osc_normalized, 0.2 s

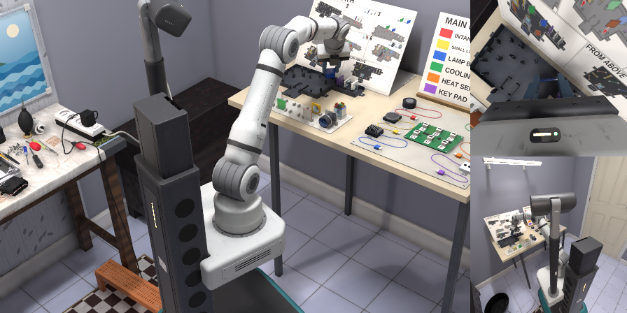R 672 310 863, 21 37 -91, 86 -51 0, 35. Base. Camera -692 -1308 1968, 41 71 -57, 84 -54 -7

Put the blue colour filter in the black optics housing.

[0.001, -0.003, -0.002, 0.001, -0.009, 0.013, 0.47, 0.000, 0.000, 0.000]
